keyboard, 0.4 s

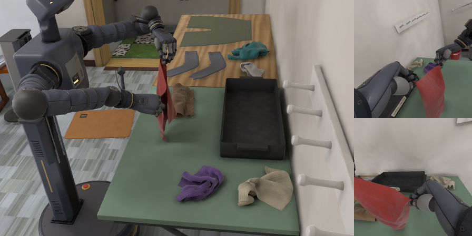R -122 771 1262, 24 70 67, 96 -10 -24, 0, tips 15 47 125, 23 53 126, 4 50 125, -12 47 122, -28 49 109. L -95 669 1439, -3 93 -36, -66 25 71, 0, tips 14 -50 122, 22 -56 127, 3 -48 125, -13 -47 122, -27 -49 109. Base. Camera 1019, -3 55 83, 100 6 0

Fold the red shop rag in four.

R> d9 r17 s6 k12 e3 L> d12 f24 w11 i3 q16 l2
